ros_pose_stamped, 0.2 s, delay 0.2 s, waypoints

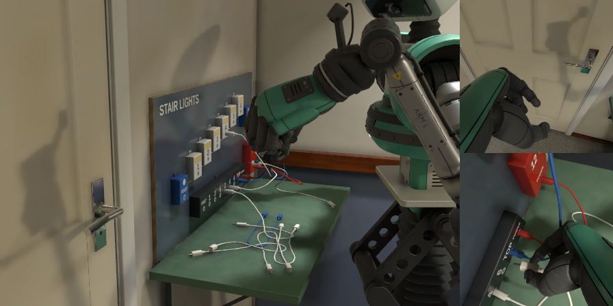R 367 -552 947, 65 34 -68, -12 -84 -53, 2, tips 16 35 124, 16 58 126, 7 45 64, -10 43 56, -22 42 51. L 337 422 1219, 15 -56 -81, -96 -27 1, 14, tips 15 -26 124, 15 -67 125, 6 -43 74, -10 -41 66, -21 -39 60. Base. Camera 343 1215 1389, 7 -97 -23, -100 -7 1
right_pose: {position: {x: 0.3667, y: -0.5522, z: 0.9473}, orientation: {x: -0.905, y: 0.149, z: -0.319, w: 0.240}}
right_gripper: {position: 0.0018}
right_thumb: {thumb_x: 0.0162, thumb_y: 0.0345, thumb_z: 0.1241}
right_index: {index_x: 0.0158, index_y: 0.0578, index_z: 0.1256}
right_middle: {middle_x: 0.0065, middle_y: 0.0450, middle_z: 0.0638}
right_ring: {ring_x: -0.0101, ring_y: 0.0429, ring_z: 0.0561}
right_little: {little_x: -0.0219, little_y: 0.0417, little_z: 0.0509}
left_pose: {position: {x: 0.3372, y: 0.4220, z: 1.2188}, orientation: {x: 0.760, y: -0.573, z: 0.242, w: 0.188}}
left_gripper: {position: 0.0143}
left_thumb: {thumb_x: 0.0147, thumb_y: -0.0261, thumb_z: 0.1242}
left_index: {index_x: 0.0150, index_y: -0.0672, index_z: 0.1254}
left_middle: {middle_x: 0.0060, middle_y: -0.0434, middle_z: 0.0744}
left_ring: {ring_x: -0.0096, ring_y: -0.0405, ring_z: 0.0662}
left_little: {little_x: -0.0214, little_y: -0.0391, little_z: 0.0597}
base: {forward: 0.0000, left: 0.0000, turn_left: 0.000}

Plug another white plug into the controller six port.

right_pose: {position: {x: 0.3983, y: -0.5195, z: 0.8834}, orientation: {x: -0.891, y: 0.207, z: -0.329, w: 0.234}}
right_gripper: {position: 0.0006}
right_thumb: {thumb_x: 0.0162, thumb_y: 0.0465, thumb_z: 0.1202}
right_index: {index_x: 0.0179, index_y: 0.0452, index_z: 0.1213}
right_middle: {middle_x: 0.0065, middle_y: 0.0450, middle_z: 0.0626}
right_ring: {ring_x: -0.0102, ring_y: 0.0432, ring_z: 0.0560}
right_little: {little_x: -0.0215, little_y: 0.0417, little_z: 0.0508}
left_pose: {position: {x: 0.3373, y: 0.4220, z: 1.2190}, orientation: {x: 0.760, y: -0.573, z: 0.241, w: 0.189}}
left_gripper: {position: 0.0145}
left_thumb: {thumb_x: 0.0153, thumb_y: -0.0267, thumb_z: 0.1247}
left_index: {index_x: 0.0155, index_y: -0.0679, index_z: 0.1256}
left_middle: {middle_x: 0.0068, middle_y: -0.0434, middle_z: 0.0740}
left_ring: {ring_x: -0.0097, ring_y: -0.0408, ring_z: 0.0663}
left_little: {little_x: -0.0211, little_y: -0.0391, little_z: 0.0590}
base: {forward: 0.0001, left: 0.0000, turn_left: 0.000}
